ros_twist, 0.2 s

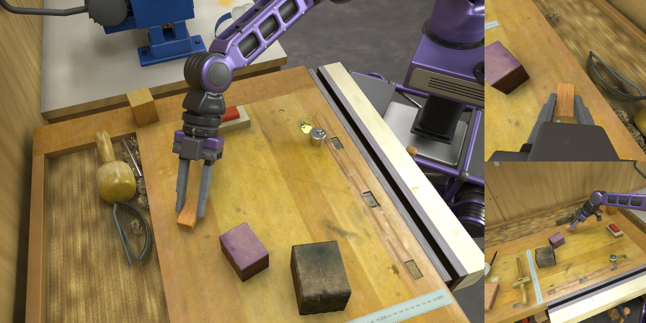R 342 751 32, -12 62 -77, 98 18 0, 29. Camera 44 1041 649, 33 -54 -78, -88 -47 -5

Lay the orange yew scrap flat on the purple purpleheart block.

twist: {linear: {x: 0.000, y: -0.113, z: 0.077}, angular: {x: 0.01, y: -0.01, z: 0.57}}
gripper: {position: 0.017}
